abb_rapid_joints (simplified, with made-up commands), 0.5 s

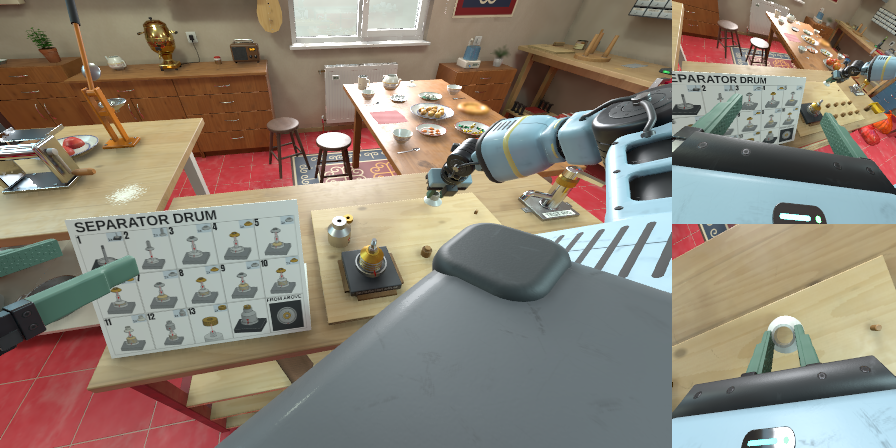R joints -34 106 12 77 -91 31 44, 450 -710 81, 36 -29 -89, -62 -79 0, 29. L joints 87 52 -55 138 65 -51 -141, 416 54 376, 49 -79 -38, -82 -57 12, 110. Torso joints 477. Base. Head -38 44. Camera 129 -51 582, 57 -44 -69, -62 -79 0
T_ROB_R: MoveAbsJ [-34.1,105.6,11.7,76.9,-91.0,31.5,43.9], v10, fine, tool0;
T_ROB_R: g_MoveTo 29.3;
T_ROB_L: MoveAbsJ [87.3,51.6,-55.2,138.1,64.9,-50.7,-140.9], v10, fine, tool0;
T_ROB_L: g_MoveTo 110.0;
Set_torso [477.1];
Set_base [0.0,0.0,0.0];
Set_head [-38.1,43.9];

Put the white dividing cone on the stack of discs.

T_ROB_R: MoveAbsJ [-8.1,84.7,13.0,103.0,-119.4,62.2,54.6], v300, fine, tool0;
T_ROB_R: g_MoveTo 19.4;
T_ROB_L: MoveAbsJ [86.7,51.7,-55.5,137.9,64.6,-50.4,-141.1], v10, fine, tool0;
Set_torso [479.0];
Set_base [0.1,0.1,0.0];
